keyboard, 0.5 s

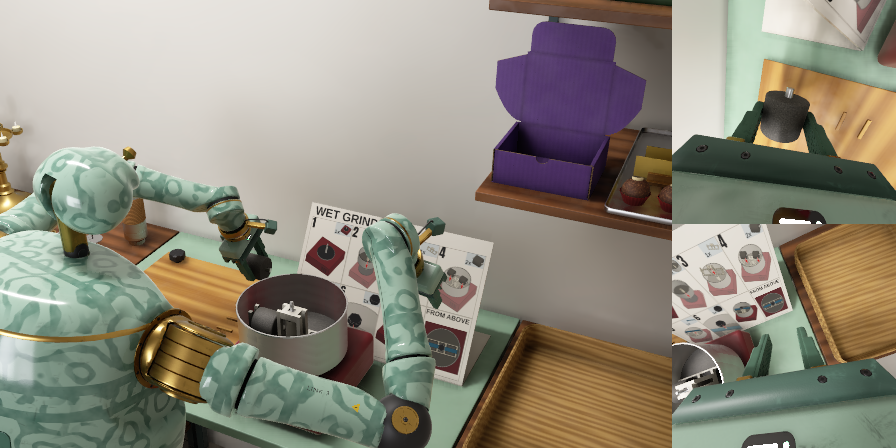R 145 844 1243, 33 82 46, 81 0 -59, 36. L -201 1018 1637, 25 92 30, -41 38 -83, 55. Base. Camera 1133, -1 49 87, 100 2 0

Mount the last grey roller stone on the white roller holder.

L> d35 r81 s70 x10
